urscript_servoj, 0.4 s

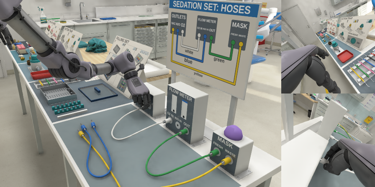R joints 31 9 48 -27 -93 123, 507 -470 930, 10 -7 -99, -57 -82 0, 9, tips 14 34 124, 22 60 125, 5 57 126, -12 43 56, -28 40 51. L joints 15 -2 116 -23 -93 43, 514 322 1140, 20 -10 -97, -66 -75 -6, 96, tips 15 12 123, 26 -105 124, 5 -106 125, -16 -106 122, -40 -102 103. Torso joints 627. Base. Camera -436 -866 1430, 84 37 -39, 40 -92 0
servoj([0.5377, 0.1564, 0.8460, -0.4750, -1.6306, 2.1524]) # right
rq_move(230) # right
set_thumb([0.014, 0.034, 0.124]) # right
set_index([0.022, 0.060, 0.125]) # right
set_middle([0.005, 0.057, 0.126]) # right
set_ring([-0.012, 0.043, 0.056]) # right
set_little([-0.028, 0.040, 0.051]) # right
servoj([0.2623, -0.0356, 2.0228, -0.4079, -1.6251, 0.7471]) # left
rq_move(0) # left
set_thumb([0.015, 0.012, 0.123]) # left
set_index([0.026, -0.105, 0.124]) # left
set_middle([0.005, -0.106, 0.125]) # left
set_ring([-0.016, -0.106, 0.122]) # left
set_little([-0.040, -0.102, 0.103]) # left
set_torso([0.627])
set_base([0.000, 0.000, 0.0000])

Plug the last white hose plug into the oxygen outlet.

servoj([0.6070, 0.1635, 0.7476, -0.4794, -1.5831, 2.1841]) # right
rq_move(255) # right
set_thumb([0.019, 0.065, 0.109]) # right
set_index([0.021, 0.044, 0.118]) # right
set_middle([0.005, 0.040, 0.116]) # right
set_ring([-0.012, 0.042, 0.056]) # right
set_little([-0.027, 0.040, 0.051]) # right
servoj([0.2675, -0.0380, 2.0175, -0.4092, -1.6234, 0.7476]) # left
set_base([0.000, 0.000, 0.0002])
